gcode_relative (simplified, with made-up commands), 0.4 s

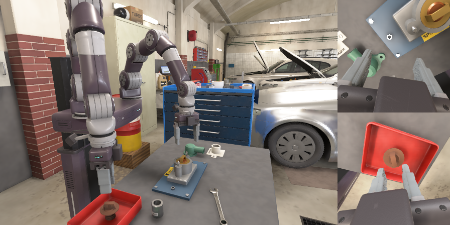R 251 -402 114, 0 1 -100, 31 -95 -1, 31. L 414 -27 116, 1 -1 -100, -83 -56 0, 80. Base. Camera 545 -829 433, -25 94 -23, 97 25 -2

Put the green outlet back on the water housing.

T2 G91 G1 X-1.8 Y70.6 Z-20.6 A0.0 B0.1 C33.5 S80.0
